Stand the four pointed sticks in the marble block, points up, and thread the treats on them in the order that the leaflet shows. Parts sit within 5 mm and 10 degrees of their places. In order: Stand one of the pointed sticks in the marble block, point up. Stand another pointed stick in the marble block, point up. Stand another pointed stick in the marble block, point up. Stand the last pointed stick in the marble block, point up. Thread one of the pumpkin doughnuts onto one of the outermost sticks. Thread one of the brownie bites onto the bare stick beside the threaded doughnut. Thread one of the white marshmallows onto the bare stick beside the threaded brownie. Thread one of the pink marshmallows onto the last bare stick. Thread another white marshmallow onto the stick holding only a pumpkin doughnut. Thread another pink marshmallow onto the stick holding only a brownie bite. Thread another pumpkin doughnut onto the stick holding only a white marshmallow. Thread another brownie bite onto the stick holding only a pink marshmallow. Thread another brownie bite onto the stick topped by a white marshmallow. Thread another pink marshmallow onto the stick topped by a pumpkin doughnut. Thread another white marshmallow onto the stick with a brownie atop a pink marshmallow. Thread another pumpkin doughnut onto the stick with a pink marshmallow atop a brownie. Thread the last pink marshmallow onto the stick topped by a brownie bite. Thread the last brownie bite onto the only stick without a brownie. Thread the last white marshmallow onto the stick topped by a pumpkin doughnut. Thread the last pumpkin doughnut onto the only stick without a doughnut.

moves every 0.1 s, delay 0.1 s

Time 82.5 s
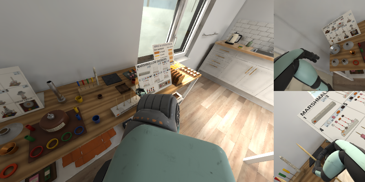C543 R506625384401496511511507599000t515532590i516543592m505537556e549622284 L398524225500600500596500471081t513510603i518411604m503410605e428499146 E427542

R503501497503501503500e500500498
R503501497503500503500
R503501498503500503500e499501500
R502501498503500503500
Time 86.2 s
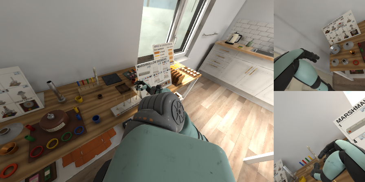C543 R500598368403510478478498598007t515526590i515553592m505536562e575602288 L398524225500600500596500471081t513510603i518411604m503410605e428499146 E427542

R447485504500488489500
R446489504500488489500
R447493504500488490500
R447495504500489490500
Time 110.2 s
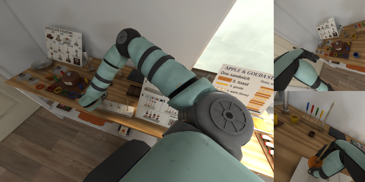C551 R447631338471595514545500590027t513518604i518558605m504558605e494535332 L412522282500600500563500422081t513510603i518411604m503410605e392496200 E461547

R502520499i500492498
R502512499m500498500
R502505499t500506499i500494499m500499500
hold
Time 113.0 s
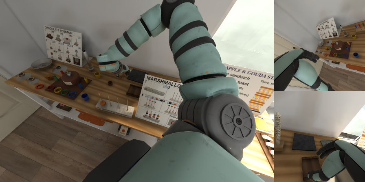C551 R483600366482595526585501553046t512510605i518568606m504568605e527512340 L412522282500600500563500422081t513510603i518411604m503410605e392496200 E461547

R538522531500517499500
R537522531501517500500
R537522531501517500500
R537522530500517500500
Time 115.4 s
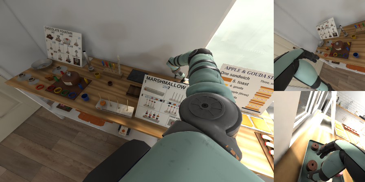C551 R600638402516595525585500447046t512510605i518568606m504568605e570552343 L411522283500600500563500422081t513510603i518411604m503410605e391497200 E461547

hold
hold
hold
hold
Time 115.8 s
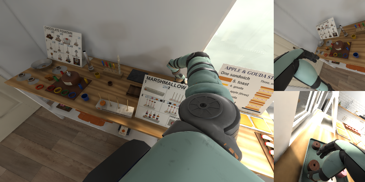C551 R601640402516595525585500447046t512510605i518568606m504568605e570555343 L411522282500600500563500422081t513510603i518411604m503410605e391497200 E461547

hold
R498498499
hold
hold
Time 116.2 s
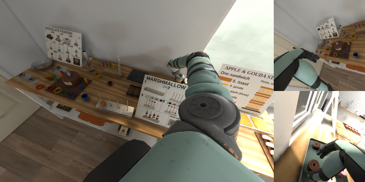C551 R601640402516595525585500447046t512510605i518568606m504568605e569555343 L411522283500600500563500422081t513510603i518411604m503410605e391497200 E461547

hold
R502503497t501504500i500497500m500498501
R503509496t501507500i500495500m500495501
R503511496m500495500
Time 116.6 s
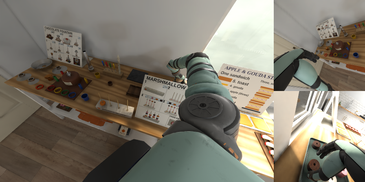C551 R601642401516595525585500447043t513511605i518567606m504567605e569556343 L411522282500600500563500422081t513510603i518411604m503410605e391497200 E461547

R502510496t500505500i500494500m500494500
R501506498501500499500t500504500i500494500m500494500
R500503499t500504500i500494500m500495500
Rt500504500i500494500m500494500
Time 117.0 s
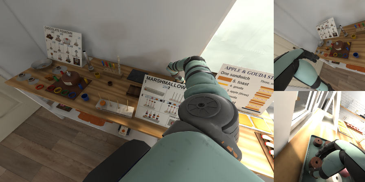C551 R602646401517595526585500447030t513518605i518560606m504560606e568560343 L411522283500600500563500422081t513510603i518411604m503410605e391497200 E461547

Rt500504500i500494500m500494500
Rt500502499i500497499m500499499
R500496498t500507499i500496499m500499499
R500486498t500512497i500495498m500499498
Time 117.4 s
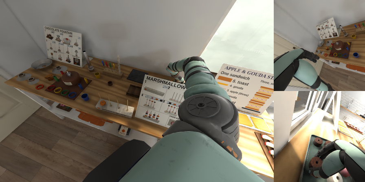C551 R602647401517595526585500447026t513518605i518556606m504557605e568561343 L411522283500600500563500422081t513510603i518411604m503410605e391497200 E461547

R497475499i499494498m500498499
R483473502500499500500t501512497i499492498m500496499
R468478505500498500500m500495499
R457486508500498500500t501510498
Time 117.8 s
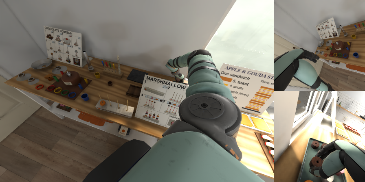C551 R597638402516595527585500448023t513521604i517556605m504557605e570553343 L411522282500600500563500422081t513510603i518411604m503410605e391497200 E461547

R449494510500497500500
R447497511500496500500
R447498510500496501500
R447498510500497501500
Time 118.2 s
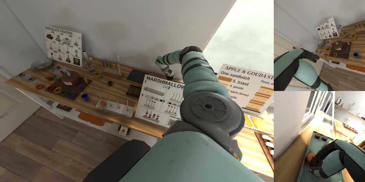C551 R575636407515595527588500452022t513521604i517555605m504556605e561551346 L411522283500600500563500422081t513510603i518411604m503410605e391497200 E461547

R447497509500497500500
R447496507500495500500
R447495505500494500500
R447495500501493500500
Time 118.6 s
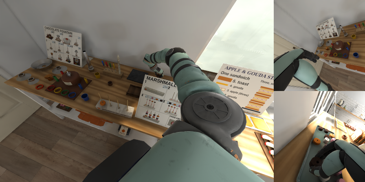C551 R552635411513595528591500458021t513522604i517555605m504556605e546555348 L411522282500600500563500422081t513510603i518411604m503410605e391497200 E461547

R447494495501491500500
R448492490500489500500
R450491485500487500500
R452490479500485500500
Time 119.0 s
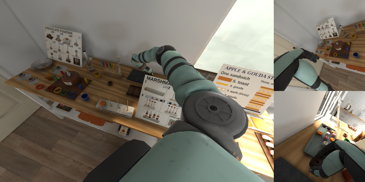C551 R528633408509595530596500471021t513522604i517555605m504556605e534553348 L412522282500600500563500422081t513510603i518411604m503410605e392497200 E461547

R454489474500484501500
R457488470500483501500
R461487467500482500500
R464487465500482500500
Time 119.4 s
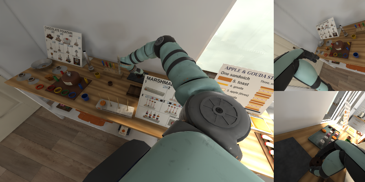C551 R508629397501595532600500497021t513522604i517555605m504556605e530544348 L412522282500600500563500422081t513510603i518411604m503410605e392497200 E461547

R466488464500482500500
R468488464500481500500
R470487465499481500500
R471486465499482500500
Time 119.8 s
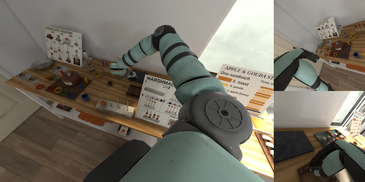C551 R493624382492595531597500526021t513522604i517555605m504556605e526535347 L412522282500600500563500422081t513510603i518411604m503410605e392497200 E461547

R472485466500482500500
R474485468500482501500
R476484468499482500500
R479483469499481500500
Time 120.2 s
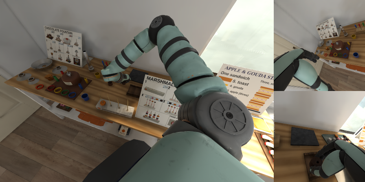C551 R480618367483595528586500551021t513522604i517555605m504556605e522528344 L412522282500600500563500422081t513510603i518411604m503410605e392497200 E461547

R480483470500481500500
R481482471500482500500
R483482472500482500500
R484482473500481500500
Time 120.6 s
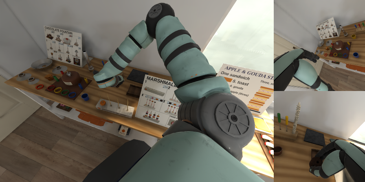C551 R471610354476595522568500574021t513522604i517555605m504556605e518521341 L412522282500600500563500422081t513510603i518411604m503410605e392497200 E461547

R484482473500482500500
R487485477500485500500
R491488483500489500500
R495493491499494501500
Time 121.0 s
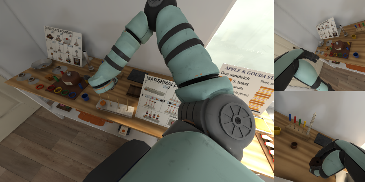C551 R465604343472595516547499588021t513522604i517555605m504556605e515514337 L411522282500600500563500422081t513510603i518411604m503410605e392497200 E461547

hold
R501499500500500500500
hold
R501498498
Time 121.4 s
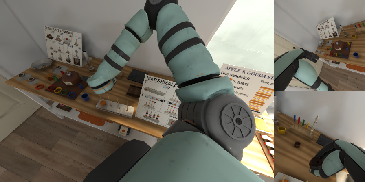C551 R463603342471594515544500590021t513522604i517555605m504556605e515513337 L411522283500600500563500422081t513510603i518411604m503410605e392497200 E461547

R498499491
R496500484
R495502483
R496504487
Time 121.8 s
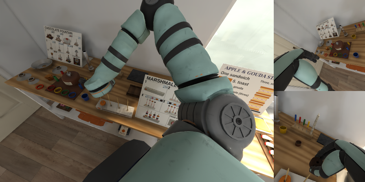C551 R462603338471594515544500590021t513522604i517555605m504556605e513513336 L411522282500600500563500422081t513510603i518411604m503410605e392497200 E461547

R499505493
R501505497
R501506499
R501507500
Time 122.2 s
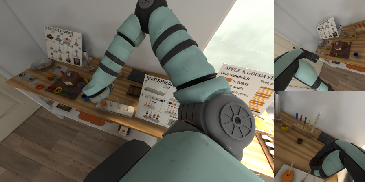C551 R461606335471594515544500590021t513522604i517555605m504556605e509515335 L411522282500600500563500422081t513510603i518411604m503410605e392497200 E461547

R501513499
R501521498
R501529498
R502534499
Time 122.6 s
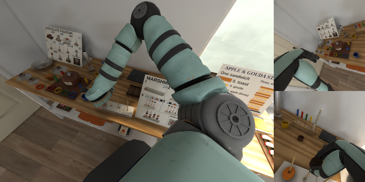C551 R461614335471595515545500590021t513522604i517555605m504556605e506520336 L411522282500600500563500422081t513510603i518411604m503410605e392497200 E461547

R502536499
R502536498
R502533498
R502528498
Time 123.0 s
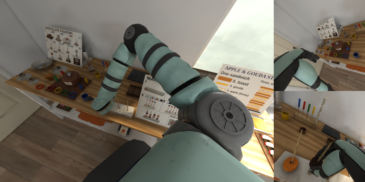C551 R461631334471595515545500590021t513522604i517555605m504556605e500533336 L412522282500600500563500422081t513510603i518411604m503410605e392497200 E461547

R502520498
R501512499t500510498m500498500
R501505499
hold
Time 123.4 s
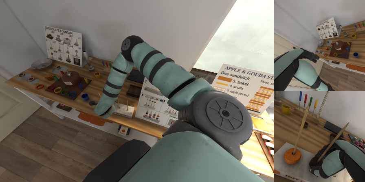C551 R462639334471595515544500590021t513522604i517555605m504556605e498541336 L412522282500600500563500422081t513510603i518411604m503410605e392497200 E461547

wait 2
R501499500
hold
R502500501
hold
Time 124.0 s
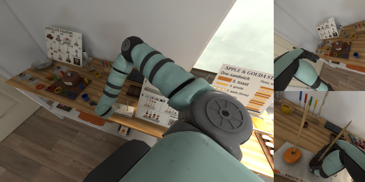C551 R462639334471594515544500590021t513522604i517555605m504556605e498542336 L411522282500600500563500422081t513510603i518411604m503410605e392497200 E461547

hold
hold
hold
R501499500t500505499i500496499m500498499
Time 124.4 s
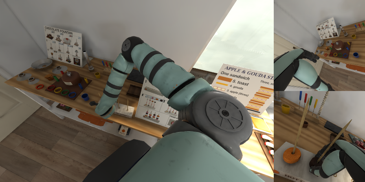C551 R462640334471594515544500590021t513522604i517555605m504556605e498542336 L412522282500600500563500422081t513510603i518411604m503410605e392497200 E461547

R501500500t500501500i500499500m500499500
Rt500499500i500501500m500501500
R501498499t500499500i500502500m500502500
R502490499t500498500i500502500m500503500
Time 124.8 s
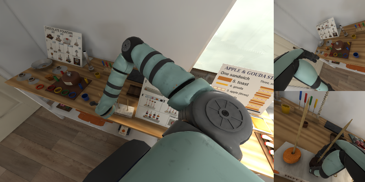C551 R462640334471594515544500590023t513520605i517556605m504556605e498542336 L411522282500600500563500422081t513510603i518411604m503410605e392497200 E461547

R502480499t500498500i500503500m500503500
R502467499t500492500i500508500m500508500
R501455499t500493500
R501449499t500496500
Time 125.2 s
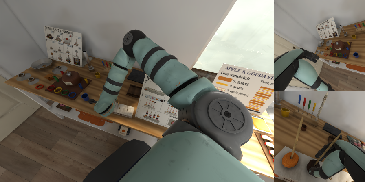C551 R463632334471594515544500590031t512517605i517560605m504561605e500535336 L412522282500600500563500422081t513510603i518411604m503410605e392497200 E461547

R502447500
R505447504500502500500
R510450510500505500500
R519460521500510499500
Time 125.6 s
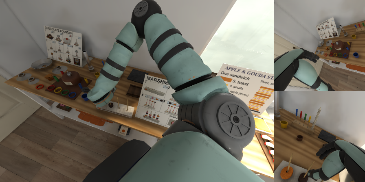C551 R463609335470594515545500589040t512513605i517565605m504566605e508517335 L411522282500600500563500422081t513510603i518411604m503410605e392497200 E461547

R528471532500514499500
R532478537500516500500
R534483538500517500500
R535492537500518500500
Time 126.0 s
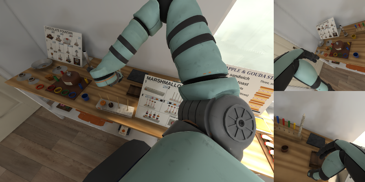C551 R474595347474594520561501579040t512513605i517565605m504566605e524508337 L411522283500600500563500422081t513510603i518411604m503410605e392497200 E461547

R536501535501519499500
R537510533501519499500
R537517532500519500500
R536520532500519500500
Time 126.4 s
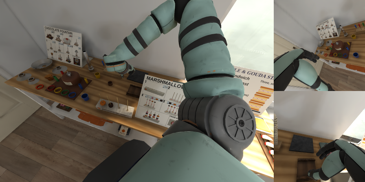C551 R489596363480595526581501559040t512513605i517565605m504566605e536509340 L411522283500600500563500422081t513510603i518411604m503410605e392497200 E461547

R536521531501518499500
R536522530501518500500e516525510
R537522530501518500500e517528510
R537521531501518500500
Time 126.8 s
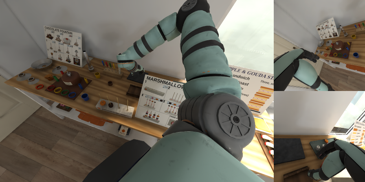C551 R505606378489595530594501534040t512513605i517565605m504566605e543518343 L412522282500600500563500422081t513510603i518411604m503410605e392497200 E461547

R537521530501518500500
R538521526501518500500
R540521522500518500500
R543521518500518500500
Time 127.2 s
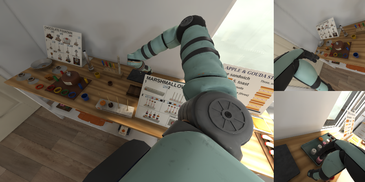C551 R522616391498595532600500506040t512513605i517565605m504566605e548528346 L412522282500600500563500422081t513510603i518411604m503410605e392496200 E461547

R545521513501517500500
R546521510501516500500
R544522508501515500500
R530525504501510500500
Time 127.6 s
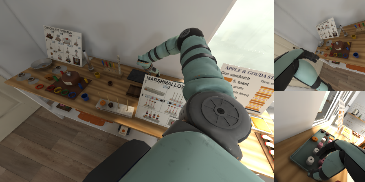C551 R542626398506595531598500480040t512513605i517565605m504566605e553537347 L412522282500600500563500422081t513510603i518411604m503410605e392496200 E461547

R514526501500505500500
R504516500
hold
hold
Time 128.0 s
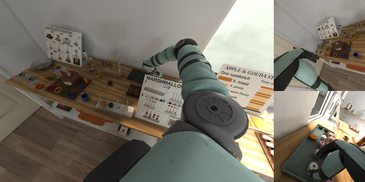C551 R551637400509595530595500470040t512513605i517565605m504566605e553545348 L412522282500600500563500422081t513510603i518411604m503410605e391497200 E461547

hold
R500498498
hold
R501502498t500507500i500495500m500495500
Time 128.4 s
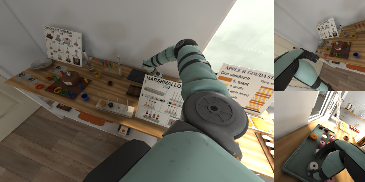C551 R551637400509595531595500470040t512513605i517565605m504566605e553545348 L412522282500600500563500422081t513510603i518411604m503410605e391496200 E461547

R503509496501500499500
R504514495i500495500m500495500
R503515496t500505500i500494500m500495500
R501512497t500505500i500495500m500495500
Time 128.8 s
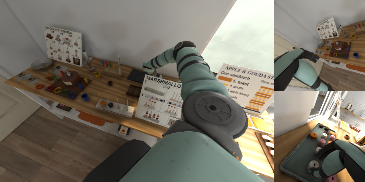C551 R552641399510594531595500470029t512519605i517561605m504561605e552548348 L412522282500600500563500422081t513510603i518411604m503410605e392497200 E461547

R500507498i500494500m500495500
R500502498t500505500i500494500m500494500
Rt500501500i500499500m500499500
Rt500506498i500497499m500499499
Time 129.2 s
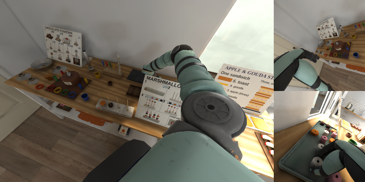C551 R552645398510594531595500470021t513522605i518555606m504556606e551551348 L412522282500600500563500422081t513510603i518411604m503410605e392496200 E461547

R500499499
R500493499t500508498i500495499m500497499
R500481499m500496499
R493473501t501506499
